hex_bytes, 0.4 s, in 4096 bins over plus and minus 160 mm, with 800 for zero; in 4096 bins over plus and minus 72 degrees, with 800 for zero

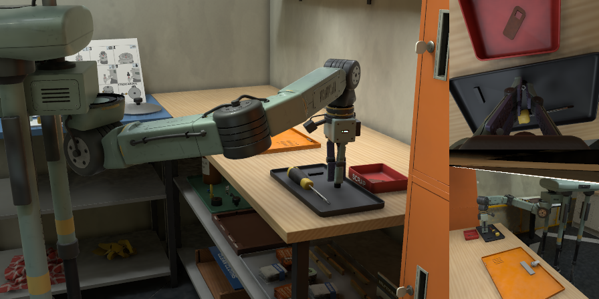R 263 447 1256, 0 100 0, 12 0 -99, 7. Base. Camera 482, -1 29 96, 100 2 0

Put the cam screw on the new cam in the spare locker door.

7FE80177B800800800F22800800800
